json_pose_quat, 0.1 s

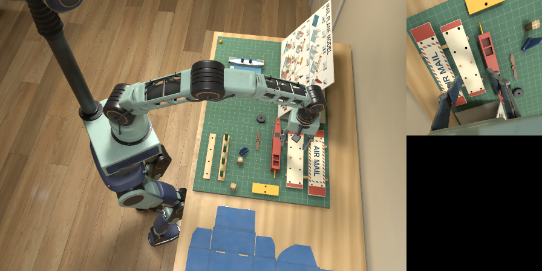R 550 -295 953, 0 1 -100, -79 62 1, 68. Base. Camera -35 -756 2176, 21 45 -87, 90 -44 -1
{"arm": {"position": [0.550, -0.295, 0.953], "rotation": [0.002, -0.437, 0.900, 0.005], "gripper": 0.068}, "base": [0.000, 0.000, 0.000]}

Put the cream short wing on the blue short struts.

{"arm": {"position": [0.551, -0.324, 0.938], "rotation": [0.002, -0.464, 0.886, 0.001]}}
